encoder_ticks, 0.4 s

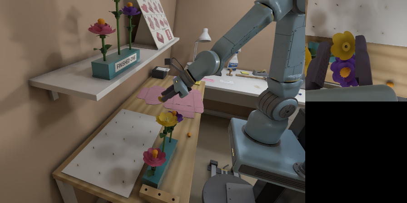R joints -26 10 1 128 56 -11 138, 511 204 252, 71 22 -67, 28 -96 -2, 35. Torso joints 480. Base. Camera 390 753 535, 25 -83 -50, -95 -32 6
1749,2166,2059,3505,2689,1923,3616,35,480,0,0,2048

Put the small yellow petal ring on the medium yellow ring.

1565,2145,2038,3490,2982,1746,3537,35,480,0,0,2048
